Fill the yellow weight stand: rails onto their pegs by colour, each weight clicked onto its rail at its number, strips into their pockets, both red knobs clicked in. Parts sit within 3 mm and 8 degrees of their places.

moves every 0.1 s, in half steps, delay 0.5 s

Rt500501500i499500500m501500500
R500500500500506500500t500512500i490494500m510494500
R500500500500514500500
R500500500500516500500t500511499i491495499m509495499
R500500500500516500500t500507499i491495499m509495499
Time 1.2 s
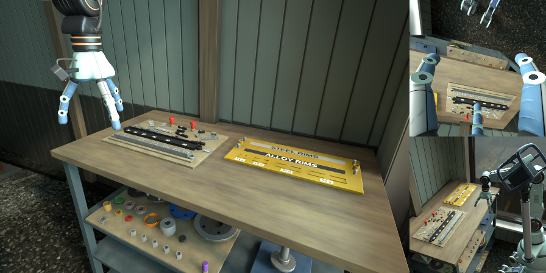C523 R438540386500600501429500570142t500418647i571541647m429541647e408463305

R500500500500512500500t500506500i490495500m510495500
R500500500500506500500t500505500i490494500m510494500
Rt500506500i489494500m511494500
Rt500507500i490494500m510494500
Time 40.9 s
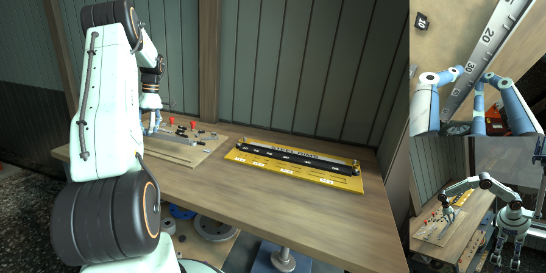C523 R447579457490598483452480415020t500462647i506506646m495506647e454493385

R597488493500560487500
R601494492500564487500m516488488
R601496492502564489500
R601498492503564488500
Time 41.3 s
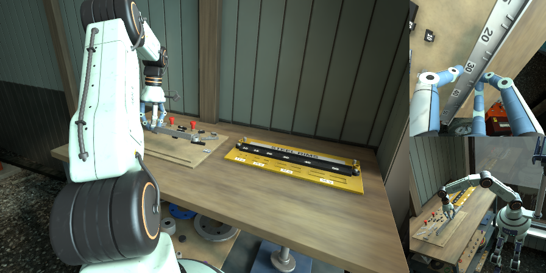C523 R450573457491598483444481419020t500462647i507506646m495506647e455490383

R601498492502566489500
R600496493502564489500
R601496492503564490500t500520494i485486488
R601496492503564490500
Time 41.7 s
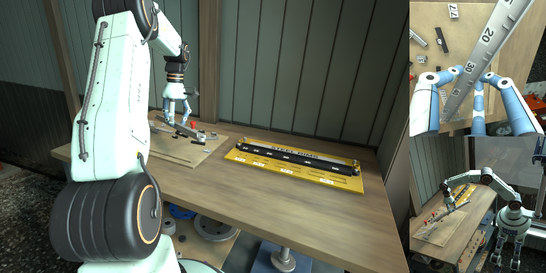C523 R474570455493599488410488457020t500462647i507506646m495506647e463487381

R601496492503564490500
R601498492504566492500
R600498493505566494500
R601498492505566494500
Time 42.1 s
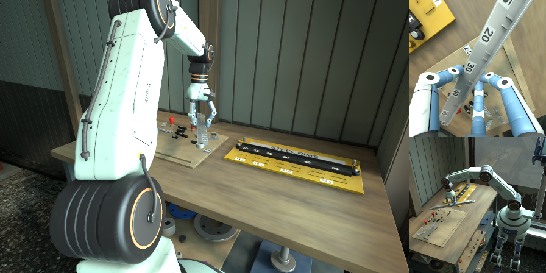C523 R497570454495600492400496506020t500462647i507506646m495506647e472486380

R601496492505566494500
R601496492505564494500
R601496492506564495500
R600498493506564498500
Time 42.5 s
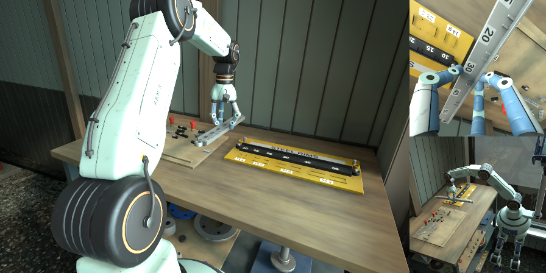C523 R519570453498600497415500553020t500462647i507506646m495506647e481487380

R598498492506564498500
R601498492508566497500
R601496492509566498500
R603500491508566501500i485485488m515489489
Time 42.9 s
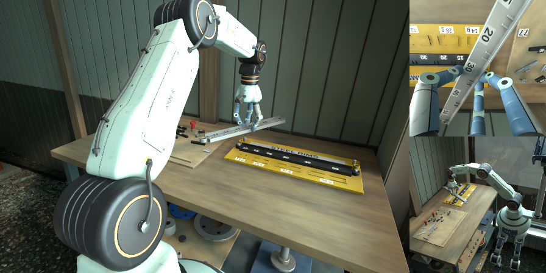C523 R542569452501600502452499588020t500462647i507506646m495506647e492491380

R597510493508562501500
R581532495507552500500
R556552496504538499500
R530552497504522499500
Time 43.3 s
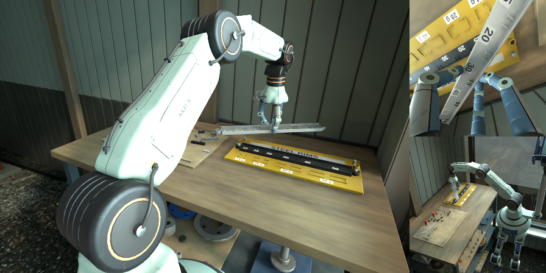C523 R565569451503600506500494600020t500462647i507506646m496506647e505498381

R512538499
R502520499
hold
hold
